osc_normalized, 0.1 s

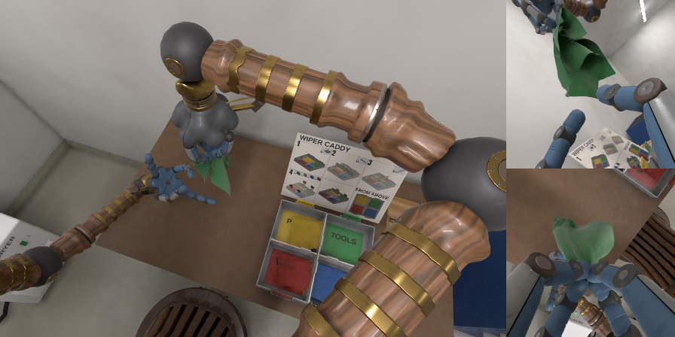R 556 -61 537, 0 0 -100, -97 26 0, 4, tips 0 -13 176, 4 -1 177, -1 11 176, -14 -3 173. L 555 67 289, 0 -79 61, -100 0 0, 27, tips 0 24 179, 146 0 158, 0 -23 179, -146 0 157. Base. Camera 257 -259 1090, 45 15 -88, 31 -95 0

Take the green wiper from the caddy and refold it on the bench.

[0.002, -0.001, 0.007, 0.001, 0.000, 0.100, 1.00, 0.000, 0.000, 0.000, 0.000, 0.000, 0.000, 0.000, 0.000, 0.000, 0.000, 0.000, 0.000, 0.001, -0.028, 0.004, -0.025, -0.005, -0.002, 0.72, 0.000, 0.000, 0.000, 0.000, 0.000, 0.000, 0.000, 0.000, 0.000, 0.000, 0.000, 0.000, 0.000, 0.000, 0.000]
